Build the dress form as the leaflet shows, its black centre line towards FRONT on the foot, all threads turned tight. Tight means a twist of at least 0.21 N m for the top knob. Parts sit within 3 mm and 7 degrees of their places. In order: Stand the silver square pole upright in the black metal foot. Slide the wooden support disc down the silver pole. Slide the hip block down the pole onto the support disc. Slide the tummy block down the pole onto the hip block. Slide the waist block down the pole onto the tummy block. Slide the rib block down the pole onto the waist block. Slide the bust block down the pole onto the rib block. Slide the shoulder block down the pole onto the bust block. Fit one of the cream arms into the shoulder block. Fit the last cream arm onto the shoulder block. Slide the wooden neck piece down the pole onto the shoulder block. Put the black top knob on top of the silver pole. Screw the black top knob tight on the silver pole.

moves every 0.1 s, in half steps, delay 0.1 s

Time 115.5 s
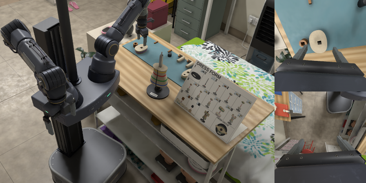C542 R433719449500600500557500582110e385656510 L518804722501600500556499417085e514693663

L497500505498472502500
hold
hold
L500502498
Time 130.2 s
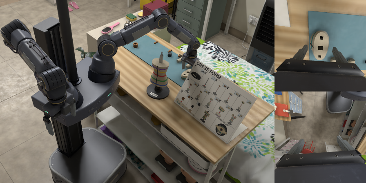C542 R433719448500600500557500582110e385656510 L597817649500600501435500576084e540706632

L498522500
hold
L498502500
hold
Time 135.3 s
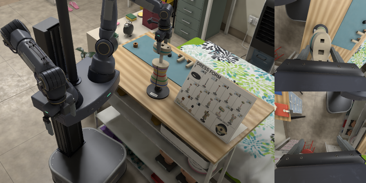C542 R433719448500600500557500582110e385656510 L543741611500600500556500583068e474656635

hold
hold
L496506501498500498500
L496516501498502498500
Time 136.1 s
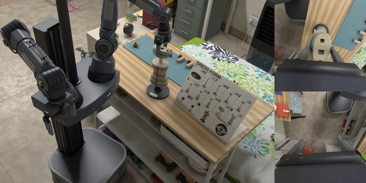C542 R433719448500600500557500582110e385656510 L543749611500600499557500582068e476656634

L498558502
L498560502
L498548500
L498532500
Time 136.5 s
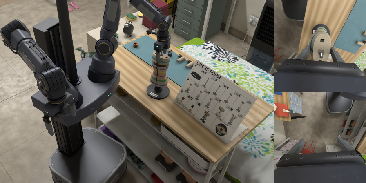C542 R433719448500600500557500582110e385656510 L543761611500600499557500582068e482657633

L498514500
hold
hold
L498500502500500500515
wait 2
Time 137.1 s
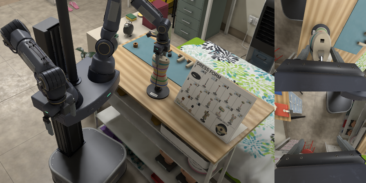C542 R433719448500600500557500582110e385656510 L543762611500600499557500582068e483657632

hold
hold
hold
L498494500
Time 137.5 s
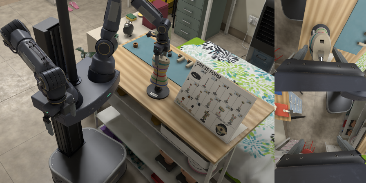C542 R433719448500600500557500582110e385656510 L543763611500600500557500582083e483657632

L498482500
L500468500
L500454500
L498438500
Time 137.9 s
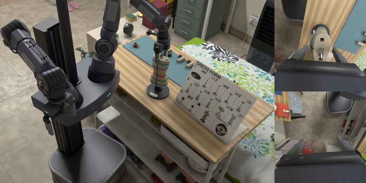C542 R433719448500600500557500582110e385656510 L543757611500600500557500582083e480657633

L496422501
L506408511500502500500
L523396528500504500500
L548414554500508500505
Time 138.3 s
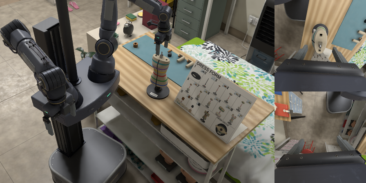C542 R433719448500600500557500582110e385656510 L546736614501600499558500581083e473656635

L571458579500510500500
L583510593500510500500
L586544595500508500500
L581564591500508500500
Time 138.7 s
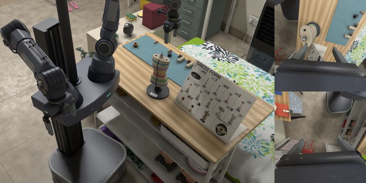C542 R433719448500600500557500582110e385656510 L561737630500600499563501578088e485658632

L576576584502508500500
L571586583502508500500
L568592577502506498500e592552514
L566598578500506498500
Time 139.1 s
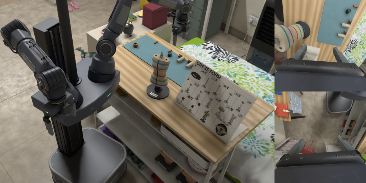C542 R433719448500600500557500582110e385656510 L576754646500600499567501574088e505666632

L563600572500506498500
L561602568502506498500
L558608565502506498500
L556610563502506498500
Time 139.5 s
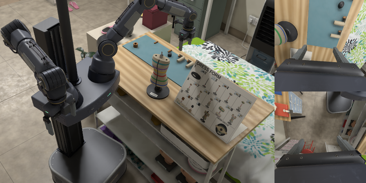C542 R433719448500600500557500582110e385656510 L590777662500600499571501571088e522681637

L556612563500506498500
L551610560500506498500
L546608555500506498500
L538594544502506498500
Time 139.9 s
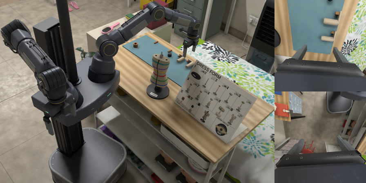C542 R433719449500600500557500582110e385656510 L599796672500600499573501568088e534704644

L528574534502506500500
L518546519
hold
L500504502
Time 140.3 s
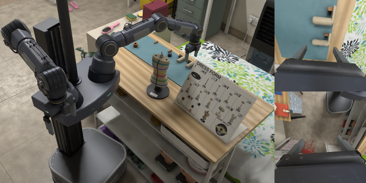C542 R433719449500600500557500582110e385656510 L604807677500600499575501566088e538719646

hold
hold
L498516500
L498538500502500498500
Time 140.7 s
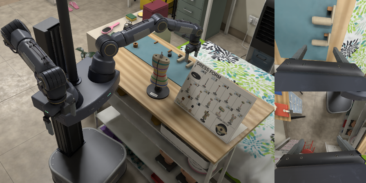C542 R433719449500600500557500582110e385656510 L604808677500600500575500566088e538720646

L498558500
L498564500
L498554500
L500534500
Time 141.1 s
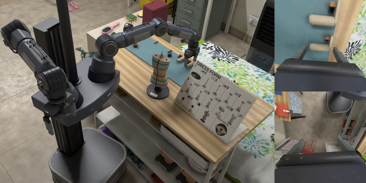C542 R433719449500600500557500582110e385656510 L604820677500600500575500566088e539728647

L498514498
hold
hold
hold
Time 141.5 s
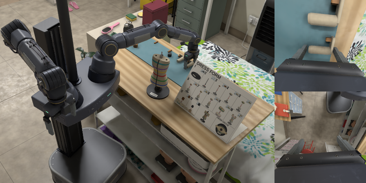C542 R433719449500600500557500582110e385656510 L604822677501600500575499566088e540730647

hold
hold
L498496500
hold
hold
hold
L498498498500500500477
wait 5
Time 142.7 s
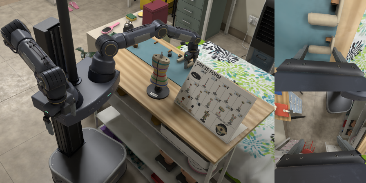C542 R433719449500600500557500582110e385656510 L604822677501600500575499566073e540729647

hold
hold
hold
L498496500500500500490
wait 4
L498492498
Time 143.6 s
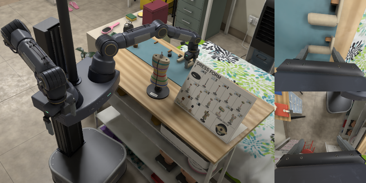C542 R433719449500600500557500582110e385656510 L604822677500600500575500566073e540730647

L498482498
L498464500
L498448500
L498426498502500498500
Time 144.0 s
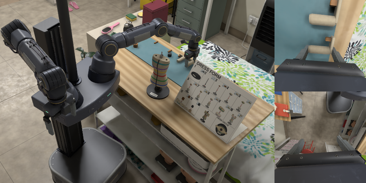C542 R433719449500600500557500582110e385656510 L604816677500600500575499566073e539725647

L499404496505500495500
L498388486510498488500
L497378472515496483500
L494372454521494478500
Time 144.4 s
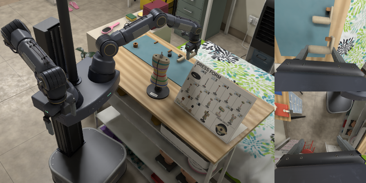C542 R433719449500600500557500582110e385656510 L604792673510599509573486567073e534702642

L492376443522494478500
L490380431522494476500
L489388425522494478500
L487392417524494475500
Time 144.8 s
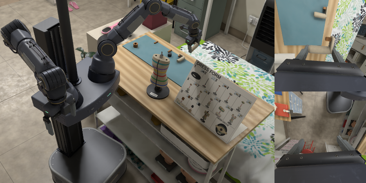C542 R433719448500600500557500582110e385656510 L603768659526593526566463565073e522678629

L487398413524494477500
L484400407526494475500
L485402403528494475500
L482412400528494475500
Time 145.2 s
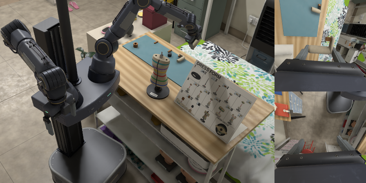C542 R433719448500600500557500582110e385656510 L600750643539583541557444560073e508664616

L483414391530494474500
L481422390530492472500
L478428386532492472500
L475438381536492471500
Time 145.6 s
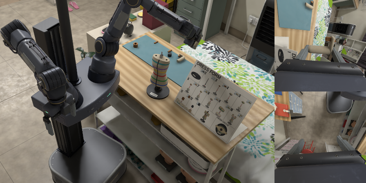C542 R433719448500600500557500582110e385656510 L596734620550564558542423548073e500660604

L471450379538492471500
L466466376539492469500
L460484377543490466500
L456512390543490466500
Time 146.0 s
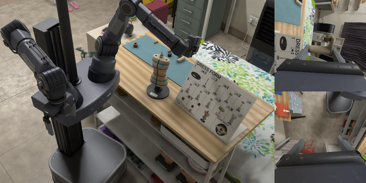C542 R433719448500600500557500582110e385656510 L589727595557533575520406526073e497664581

L452542411543492468500
L454558447536492475500
L464556482524494484500
L478540502511496492500
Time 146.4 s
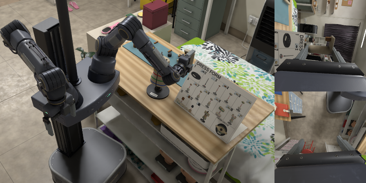C542 R433720448500600500557500582110e385656510 L581736582557502582501400502073e497679556

L489520508
L497506505500500500500
hold
hold
hold
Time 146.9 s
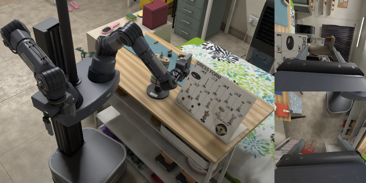C542 R433719448500600500557500582110e385656510 L579739583556500583500400500073e497681554

hold
L501500506
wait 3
B499500500
B491503501
